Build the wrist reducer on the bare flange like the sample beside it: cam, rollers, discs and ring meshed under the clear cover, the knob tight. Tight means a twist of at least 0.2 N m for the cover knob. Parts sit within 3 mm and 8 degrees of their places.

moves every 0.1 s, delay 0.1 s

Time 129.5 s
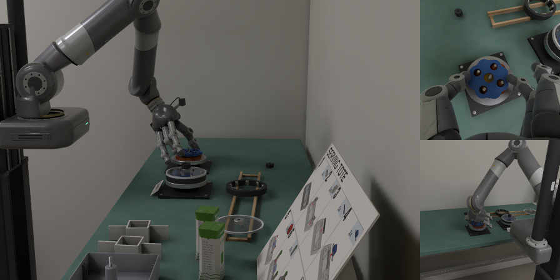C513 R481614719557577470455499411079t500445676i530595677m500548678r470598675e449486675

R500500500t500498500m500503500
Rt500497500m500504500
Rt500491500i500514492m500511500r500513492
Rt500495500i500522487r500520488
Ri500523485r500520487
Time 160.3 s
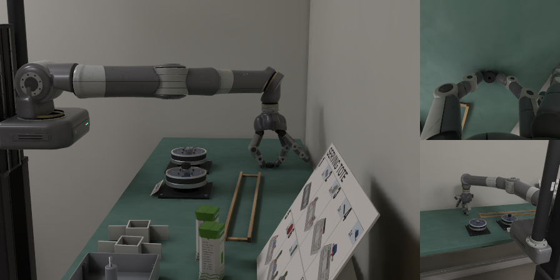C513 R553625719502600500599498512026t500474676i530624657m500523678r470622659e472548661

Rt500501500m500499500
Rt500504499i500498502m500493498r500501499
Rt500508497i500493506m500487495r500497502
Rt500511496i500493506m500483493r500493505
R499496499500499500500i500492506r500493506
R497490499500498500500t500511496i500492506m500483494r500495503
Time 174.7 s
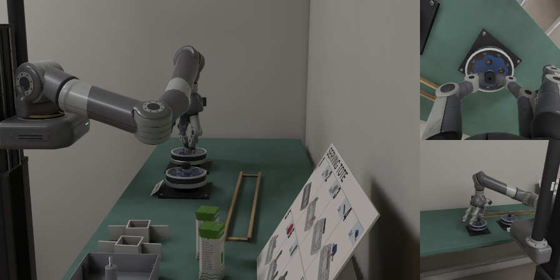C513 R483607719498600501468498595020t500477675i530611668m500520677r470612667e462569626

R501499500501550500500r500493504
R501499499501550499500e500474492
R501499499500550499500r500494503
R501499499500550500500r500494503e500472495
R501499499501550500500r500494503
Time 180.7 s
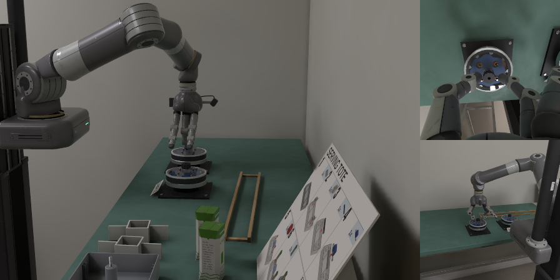C513 R482607718500600497500497400035t500470676i530623658m500528678r470623658e457510629

R501500500500451500500e508533487
R500500500500450500500
R500501500500451500500e505532488
R500500500500451501500
R500500500500451501500e504534491
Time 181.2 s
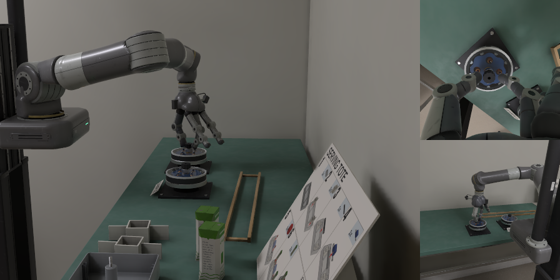C513 R483607718502600499582497443035t500470676i530625656m500528678r470623658e460528623

R500500500500451500500
R500501500500450500500e503535496
R500501500500451500500e502535497
R500501500500451500500e502534500
R500500500500450500500e501534502
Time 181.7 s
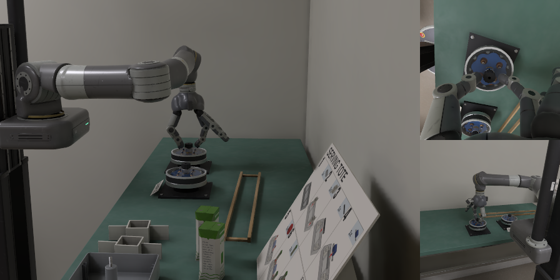C513 R483607718502600502593497536035t500470676i530625656m500528678r470623658e462548621

R500500501500451500500e501532505
R500500501499451500500
R500500500499450500500e501527509
R499500500500451500500
R499501500500451500500e500525511
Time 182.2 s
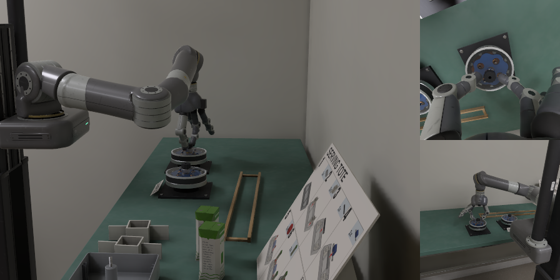C513 R483607718499600503523497597035t500470676i530625656m500528678r470623658e462565623

R500500500499451500500e500524512
R500500501499451500500
R500500501499451500500e500519512
R500500500500464500500
R500501500500485500500
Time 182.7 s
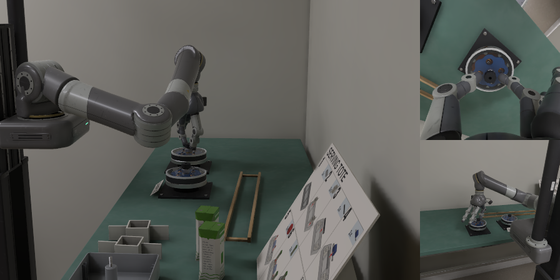C513 R483607718497600502439497579035t500470676i530625656m500528678r470623658e461577629

hold
hold
Rt500501500m500499500
Rt500505500m500495500
Rm500495500
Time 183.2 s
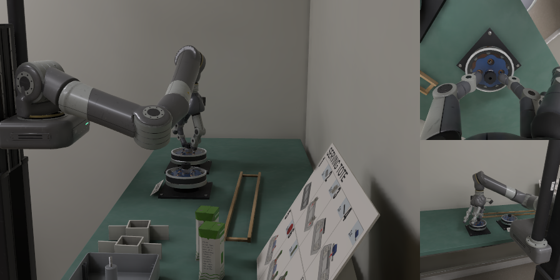C513 R483607718497600501437497578032t500471676i530625656m500527678r470623658e461577630

Rt500505500m500495500
Rt500505500m500495500
Rt500505500m500494500
Rt500505498i500499501m500492497r500501499
Rt500513495i500495504m500479491r500498502
Rt500520491i500493506m500468484r500494505
R500499500500513499500t500522490i500492506m500467483r500491507
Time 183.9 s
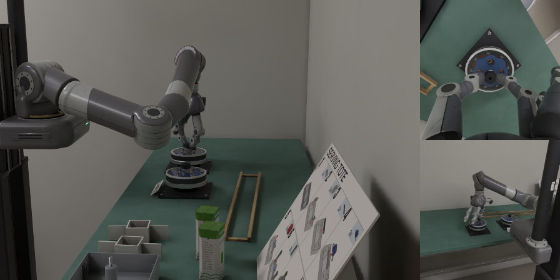C513 R483607718497600501438497578020t500477676i530621660m500521678r470620661e461577630

R500499500499534499500t500522491i500492506m500466484r500491507
R500499500500547499500i500492506r500494504e502479491
R500499500501550499500i500492505r500498502
R500499500501550500500i500492505e500477488
R501499500501550500500i500492505r500501499e500475490
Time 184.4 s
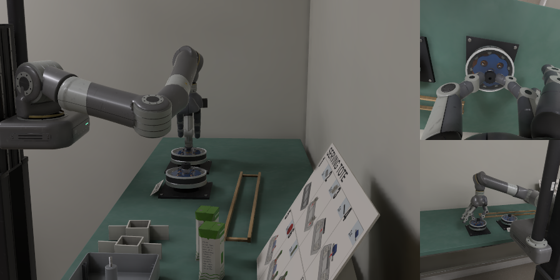C513 R483607718500600502516498599020t500477675i530608669m500520677r470608670e462565624

R501499500501550500500i500492504r500499501e500473491
R501499500501549500500i500492504r500496502e500472493
R501499499500550500500i500493504e500470495
R501499499500550500500
R501499499501549499500i500496503r500496502e498469496
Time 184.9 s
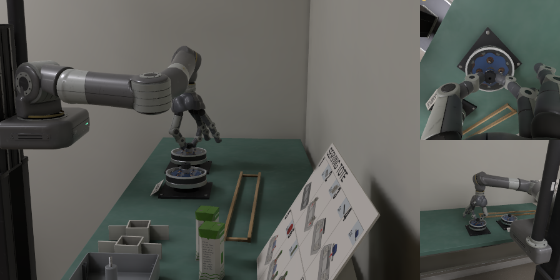C513 R483607718502600501591498542020t500477676i530598675m500520678r470604672e462548621

R501499499501550499500r500495502e498469500
R501499499501550500500e497467500
R501499499500549499500r500495502e497467503
R501499499500550499500r500495502
R501499499500550500500e496467506
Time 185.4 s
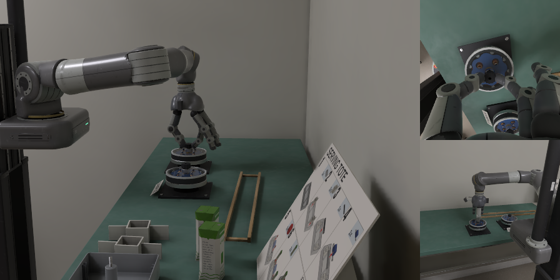C513 R483607718503600498585496448020t500477676i530595677m500520678r470597675e461529623

R501499498501549500500
R500500498501550499500e493467508
R500500498500550499500e493468511
R500499499500550500500e493470512
R500499499500550500500
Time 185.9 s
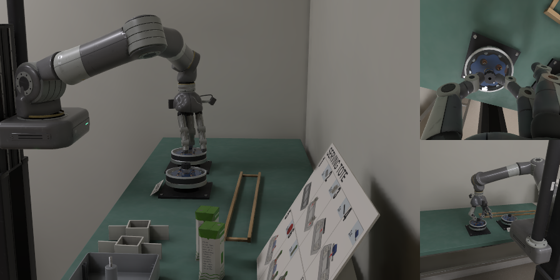C513 R483607718502600497505497400020t500477676i530595677m500520678r470595676e457511628

R500500499500550500500e491471514
R500500499500549500500
R499499499500550500500e490473515
R499500499500550500500
R499500499500549500500e489475516
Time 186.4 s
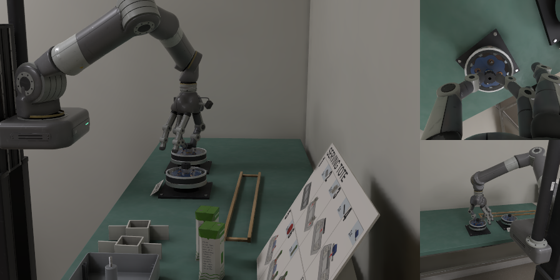C513 R483608718499600497420497440020t500477676i530595677m500520678r470595676e452496637

R499499499500550500500
R499500499500550500500e488478517
R499500499500550500500
R499500500500550500500
R499500500500549500500e487482519
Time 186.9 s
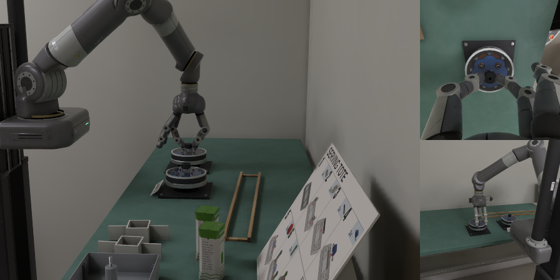C513 R483608719498600499405498532020t500477676i530595677m500520678r470595676e445483647

R499500500500549500500
R499500500500550500500
R500500500500550500500
R500500500500549500500e488487517
R500500500500549500500
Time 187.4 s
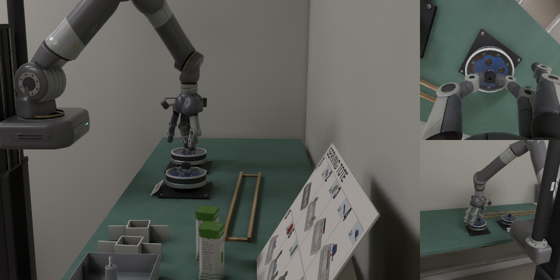C513 R483608718498600502473498596020t500477676i530595677m500520678r470595676e437474658

R500500500500536499500
R500500500500516499500
hold
hold
R500500500501500501500t500516494m500476491
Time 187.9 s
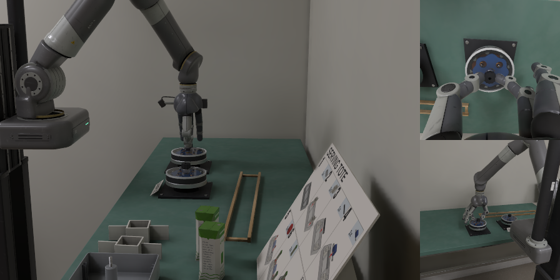C513 R483608718500600502506498600020t500477676i530595677m500520678r470595676e435472662

Rt500505499m500493498
R500500500501498500500t500499500m500501500
R500500500500493500500t500498500m500502500
R500500501500475500500t500497500m500502500
R500501500500457500500t500496499i500502499m500504499r500502499e513512481
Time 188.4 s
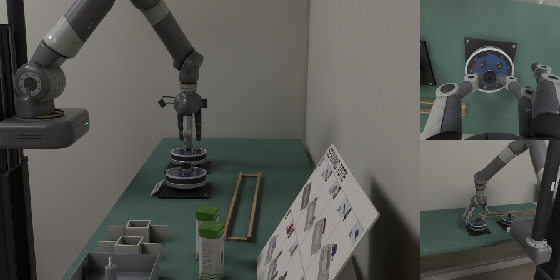C513 R483608719499600503488497599026t500474676i530595677m500523678r470595676e436473659

R500500499500450500500t500495500i500515491m500505500r500515492
R500500500500450500500t500496500i500517490r500520489e520523470
R500500500500450500500t500498500i500518488r500519488
R501500499500450500500i500516489r500514490e516523476
R500500500500449500500r500510492
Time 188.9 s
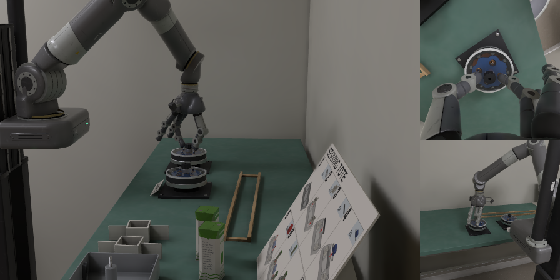C513 R483607718497600501411497545035t500470676i530617663m500528678r470617663e446485645

R499501500500449500500i500507494r500507494
R499501500500450500500i500503497e513524482
R499500500500450500500r500502498
R500500500500450500500i500503497e512526483
R500500500500450500500
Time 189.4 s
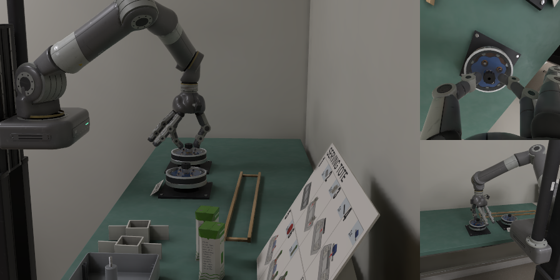C513 R482607718498600498414497450035t500470676i530621661m500528678r470624657e453498635

R500501499500454500500
R500500500501457500500i500503497
R500500500501456500500
R501500499500453500500i500503497
R500500500500450500500i500503497e508529489
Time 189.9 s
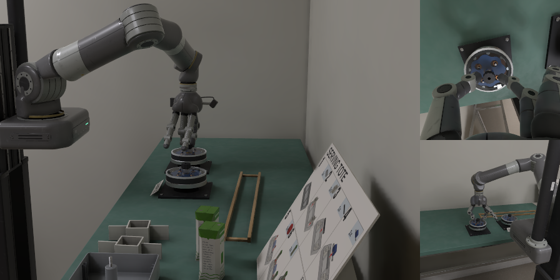C513 R483607718500600497486497401035t500470676i530619662m500528678r470624657e457510628

R500500501500449500500i500503497e509535488
R500501500500450500500i500503497
R500501500500450499500e505532489
R499500500500450500500
R500500500500450500500e504534493
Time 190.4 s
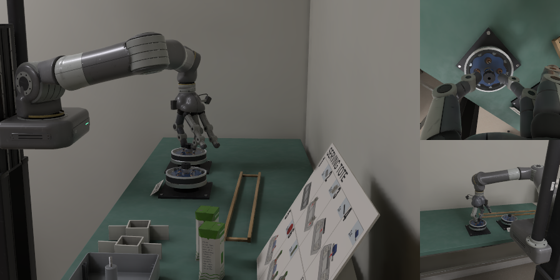C513 R483607718502600499576498435035t500470676i530616665m500528678r470624657e461529623

R501500500500450500500e504537495
R500501500500450500500
R500501500500450500500i500506495e502534499
R500500500500450500500
R500500500500449500500i500505496e501532503
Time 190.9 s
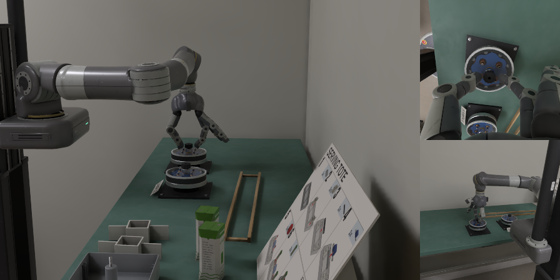C513 R483608718502600502596498527035t500470676i530617663m500528678r470624657e462548620

R500500500500449499500i500505496e500535504
R500501501500450499500i500505496
R500500501499450500500i500505496e500529507
R499500500499450500500
R500501501500450500500e500525511
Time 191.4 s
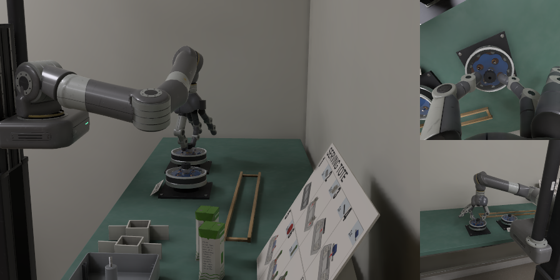C513 R483608718499600504530497595035t500470676i530623658m500528678r470624657e461566624

R500500500500449499500i500502498e499525512
R499500500499449499500
R499500501499464500500e500514509
R500500501500485500500
hold
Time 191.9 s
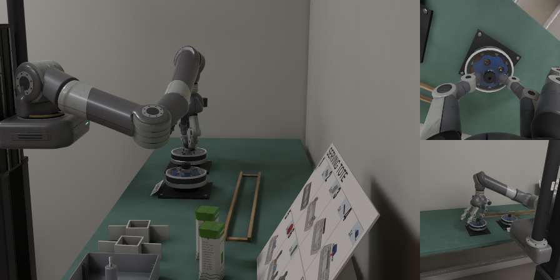C513 R483608719497600503458496591035t500470676i530623659m500528678r470624657e461577628

hold
Rt500501500i500502498m500499500
Rt500505500m500495500
hold
Rt500505500m500495500
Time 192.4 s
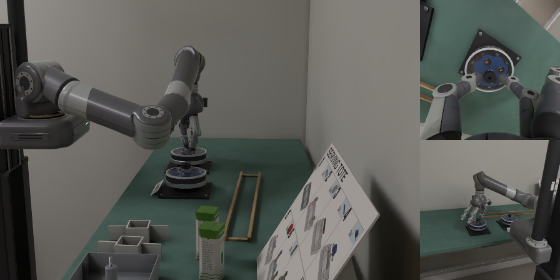C513 R483607719498600503459496591028t500473676i530622659m500524678r470624657e461576628

Rt500505500m500495500
Rt500505500m500495500
Rt500505498i500502498m500491497r500499501
Rt500515494i500499501m500476489r500497503
Rt500525489i500495504m500462480r500494505
R500500500499514500500t500527488i500492506m500460478r500492506
R500500500499536500500i500491507m500460478r500492506e503479493
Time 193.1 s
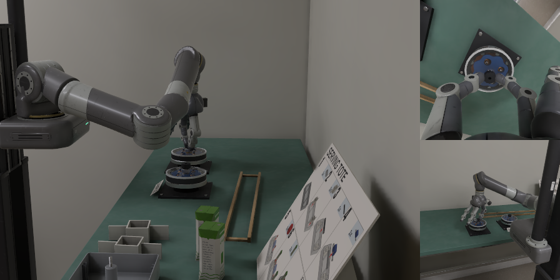C513 R483608719498600503462497592020t500477675i530618663m500520677r470620660e461575628

R500500499499548499500t500527488i500492506r500492506e502476490
R500499499500551499500i500492505r500492505
R500499499501550500500i500496503r500492505e500474489
R500499499501550500500i500496502r500492505e500475491
R500499499500550500500i500496502r500493504e500473492
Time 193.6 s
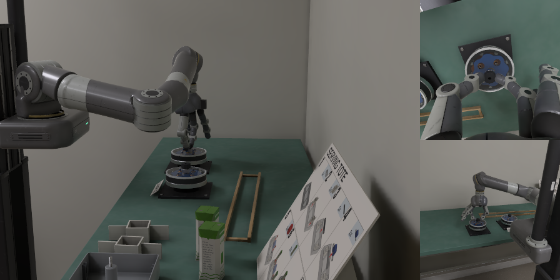C513 R483608718501600502550498586019t500477675i530608670m500520677r470608669e462560623

R500500499500550499500i500499500r500493504
R500500500501550499500r500493504e500468495
R501499499501550500500e499471498
R501499499501550500500r500494503
R500500499500550500500e498465502
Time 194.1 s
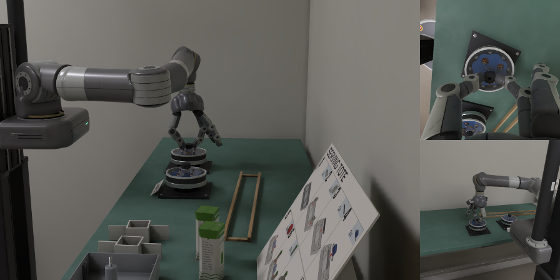C513 R483608718503600500600497506019t500477675i530601675m500520677r470598675e462541621

R500500499500550500500e497468502
R501500499500550499500e497469505
R500500499500550499500
R500500499501550500500e495468508
R500500499501550500500e494470508
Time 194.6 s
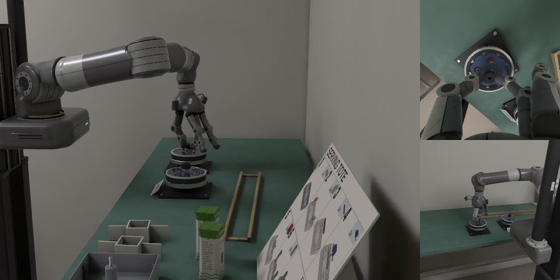C513 R482608718502600498560497420019t500477675i530601675m500520677r470594676e460522625

R500500499500549499500e494469510
R500500499499549499500
R500500499500550500500e492470512
R500500498500550500500
R500500498500550500500e490473513
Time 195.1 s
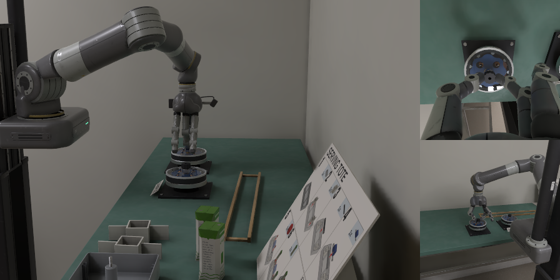C513 R482608718500600497468497405019t500477675i530601675m500520677r470594676e456505632

R500500499500550500500
R500500498500550500500e490475514
R499500498500545500500
R499500499500539500500
R499500499500535500500e492484512
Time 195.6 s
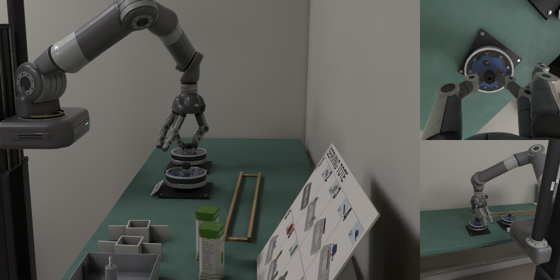C513 R482608719498600498405497468019t500477675i530601675m500520677r470594676e450492640

R499500498499533500500
R499500498500524500500
R499500499500511500500
hold
hold
